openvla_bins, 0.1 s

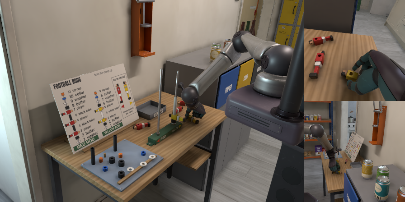R 206 81 1402, -27 66 70, 85 -18 49, 17, tips 15 25 124, 15 70 126, 6 44 74, -10 41 65, -22 39 60. Base. Camera 652, 4 -91 -41

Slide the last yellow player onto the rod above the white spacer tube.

128 128 128 128 128 128 43 128 128 128 128 128 128 128 128 128 128 128 128 128 128 128 128 128 128
